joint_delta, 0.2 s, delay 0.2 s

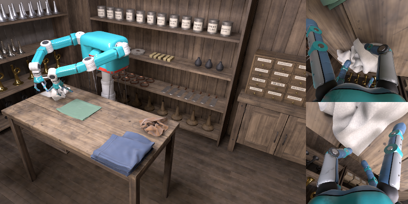R joints 73 43 -81 70 89 -77 39, 538 -256 854, -7 -2 -100, 100 1 -7, 35, tips 0 -24 123, 92 0 112, 0 24 123, -95 0 110. L joints 82 2 -78 33 -73 83 76, 484 -42 873, -31 -20 -93, 78 50 -37, 50, tips 0 32 124, 95 0 109, 0 -32 123, -96 0 109. Torso joints 469. Base. Camera 1404 1549 1774, -71 -50 -50, -59 81 3

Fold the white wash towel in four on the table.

R496497500495498503502499t500500500i504500496m500500500r499500499 L493491496490496492495501i501500500m500500500r500500500
